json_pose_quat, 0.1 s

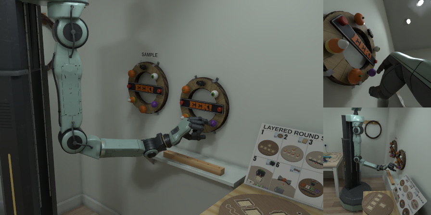R 603 213 161, 94 29 -20, 27 -22 94, 32, tips 19 22 149, 19 93 150, 8 53 90, -14 48 80. Camera 498 -1135 566, -7 97 -22, 100 7 1
{"arm": {"position": [0.603, 0.213, 0.161], "rotation": [0.296, 0.549, 0.549, 0.557], "gripper": 0.032, "thumb": [0.019, 0.022, 0.149], "index": [0.019, 0.093, 0.150], "middle": [0.008, 0.053, 0.090], "ring": [-0.014, 0.048, 0.080]}}

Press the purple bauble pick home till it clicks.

{"arm": {"position": [0.587, 0.193, 0.170], "rotation": [0.295, 0.548, 0.552, 0.555], "gripper": 0.049, "thumb": [0.019, 0.011, 0.149], "index": [0.020, 0.106, 0.150], "middle": [0.008, 0.052, 0.090]}}
